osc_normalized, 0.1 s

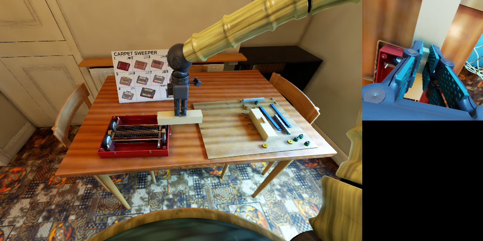R 630 -83 937, 0 0 -100, -100 7 0, 11. Base. Head -8 44. Camera 131 -12 1371, 71 -11 -70, -15 -99 0

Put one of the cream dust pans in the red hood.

[0.060, 0.128, 0.014, 0.000, -0.008, -0.009, 1.00, 0.000, 0.000, 0.000, 0.000, 0.000]
